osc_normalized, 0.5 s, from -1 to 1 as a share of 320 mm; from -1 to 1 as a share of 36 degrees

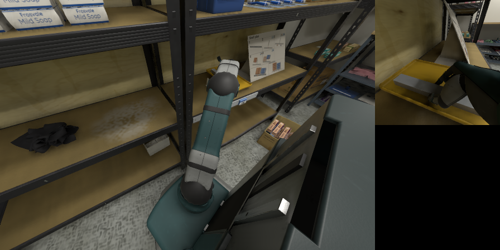R 406 -686 679, 62 -18 -76, -29 -96 -1, 12, tips 15 27 124, 15 66 125, 7 44 64. Base. Head -46 49. Camera -6 116 1129, 46 -48 -75, -72 -69 0

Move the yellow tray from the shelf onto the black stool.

[-0.076, 0.153, 0.186, -0.017, 0.003, -0.005, 1.00, 0.000, 0.000, 0.000, 0.000, 0.000, 0.000, 0.000, 0.003, -0.002, 0.000, 0.000, 0.000, 0.000, 0.000]
